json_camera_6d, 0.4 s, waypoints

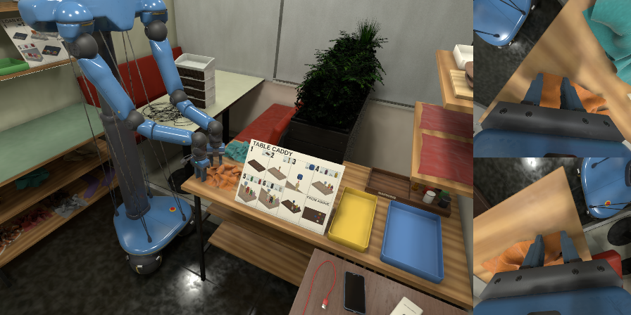R -184 102 1447, -2 83 56, -72 -40 56, 33. L -112 36 1548, -2 83 56, 100 -1 5, 36. Base. Camera 915, 2 -83 -56
{"right": {"position": [-0.184, 0.102, 1.447], "rotation": [-0.690, 0.391, -0.609, -0.723, -0.400, 0.563], "gripper": 0.033}, "left": {"position": [-0.112, 0.036, 1.548], "rotation": [-0.049, -0.558, 0.828, 0.999, -0.011, 0.052], "gripper": 0.036}, "base": [0.000, 0.000, 0.000]}

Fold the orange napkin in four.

{"right": {"position": [-0.184, 0.104, 1.449], "rotation": [-0.685, 0.399, -0.609, -0.728, -0.392, 0.562], "gripper": 0.026}, "left": {"position": [-0.112, 0.037, 1.549], "rotation": [-0.049, -0.560, 0.827, 0.999, -0.010, 0.052], "gripper": 0.026}, "base": [0.000, 0.000, 0.000]}
